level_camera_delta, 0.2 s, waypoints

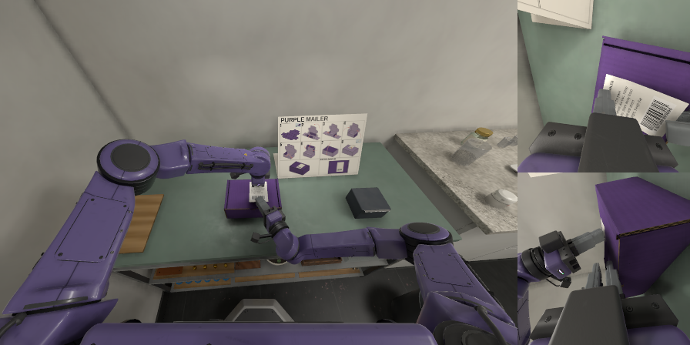R 4 588 364, -46 10 88, 4 99 -9, 12. L -5 592 470, -2 94 35, 3 35 -94, 0. Base. Head 0 49. Camera 1536, 0 75 66, 100 0 0

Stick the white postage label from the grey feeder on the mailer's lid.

R501500486500500500501 L500507500499500500500 B500500500
